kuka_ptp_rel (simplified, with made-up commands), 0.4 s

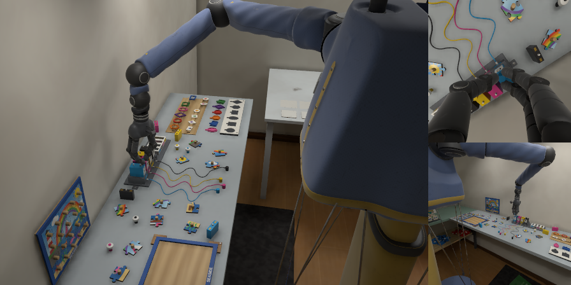R joints 88 41 -112 95 -63 -3 92, 771 -261 926, 2 4 -100, 63 78 5, 4, tips 0 -13 177, 15 13 178, -15 14 178. Torso joints 877. Base. Camera 265 1012 1842, 14 -84 -53, -99 -17 1

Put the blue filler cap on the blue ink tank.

PTP_REL {A1 0.24, A2 -0.30, A3 -0.30, A4 -0.90, A5 0.21, A6 0.54, A7 -0.49}
GRIP(0.0)
SET_torso({t1 -1.9})
